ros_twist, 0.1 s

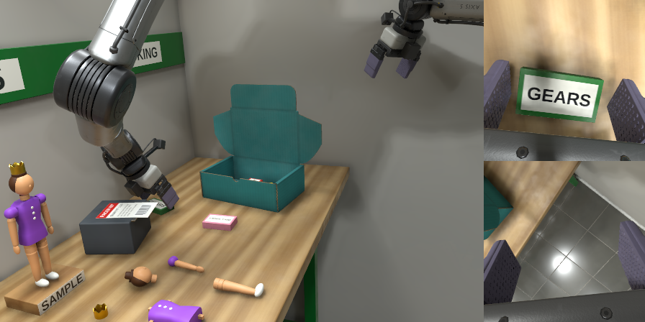R 479 -6 305, 19 42 -89, 79 -61 -12, 94. L 124 489 32, 48 -9 -87, -19 -98 0, 93. Base. Camera -639 -207 445, 82 47 -31, 48 -88 -7

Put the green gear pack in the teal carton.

right_twist: {linear: {x: 0.000, y: 0.000, z: 0.000}, angular: {x: 0.00, y: 0.00, z: 0.00}}
right_gripper: {position: 0.094}
left_twist: {linear: {x: 0.000, y: 0.002, z: -0.009}, angular: {x: 0.00, y: 0.00, z: 0.00}}
left_gripper: {position: 0.089}
cmd_vel: {linear: {x: 0.000, y: 0.000}, angular: {z: 0.00}}
